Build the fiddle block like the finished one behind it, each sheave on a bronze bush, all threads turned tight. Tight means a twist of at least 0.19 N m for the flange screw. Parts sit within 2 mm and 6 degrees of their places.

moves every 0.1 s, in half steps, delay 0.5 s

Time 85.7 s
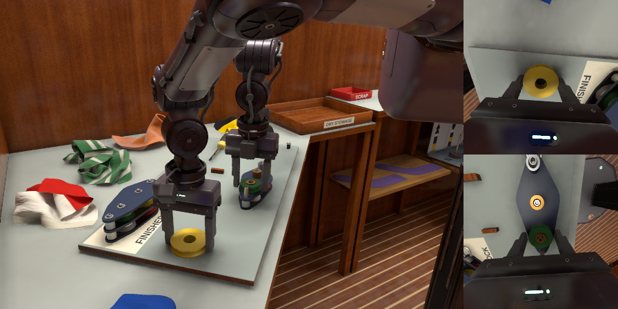C522 R511594429500600500596500472057e535492492 L481601384500600500404500529070e507492325

R523500608e557492577 L557498595
R522500606e562490570 L555498597
R523500605e570496570 L556498594
R524498606e574498563 L557498593
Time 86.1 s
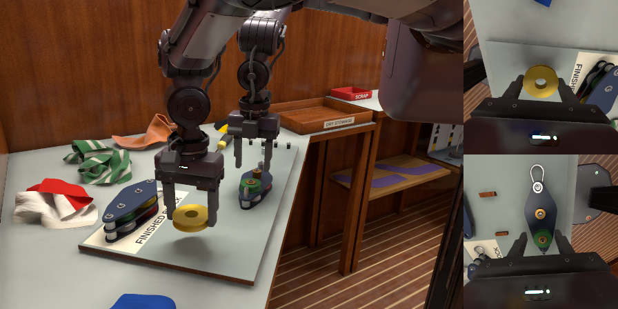C522 R514584441500600500596500471049e543485506 L484586389499600501404499528070e507485328

R526498608e577502556 L557498593
R524500606e575506548 L556498594
R522508603e570508539 L556500594
R520518595e560514529 L553502588
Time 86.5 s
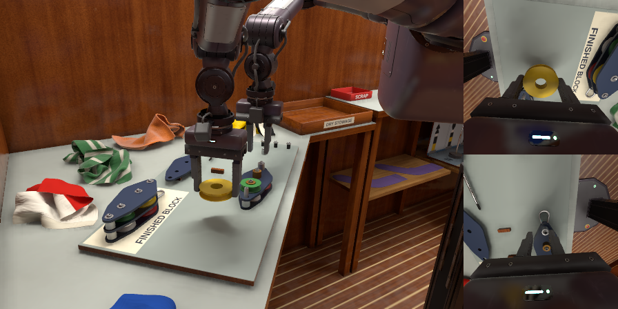C522 R518584466500600500596500471032e558484524 L495585410500600500404500529070e501486345

R515536560e532524518 L543510568500502500500
R507548525e506536508 L530520543
R501532504e493528501 L512514518
hold
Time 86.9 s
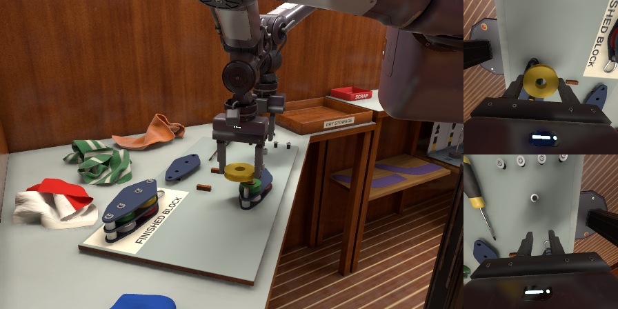C522 R524584489500600500596500471032e576484535 L508585431500600500404500529070e499487366

R501498494
hold
hold
hold
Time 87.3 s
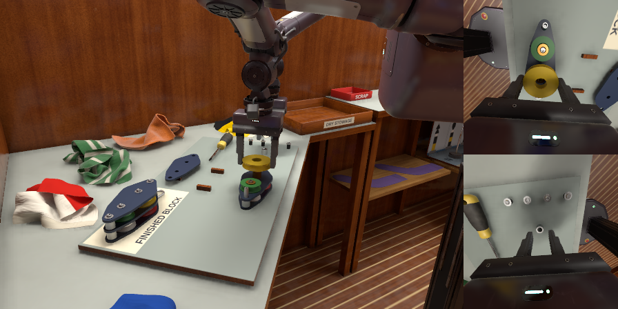C522 R526593501500600499596500471032e580490538 L516588445500600499404500530070e501490379

R500498497 L500500497
L501500494
R501498494 L501498494
hold
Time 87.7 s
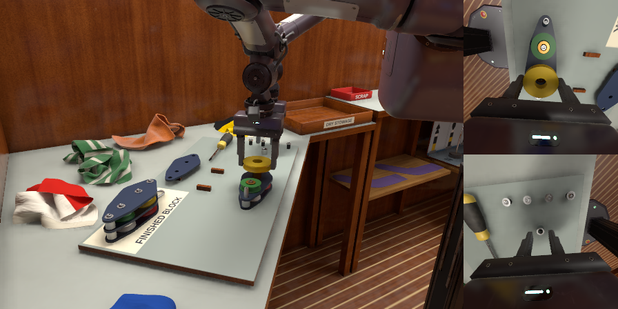C522 R526593501500600500596500471032e580490538 L516588445500600500404500529070e501490379

hold
R502498499
hold
hold
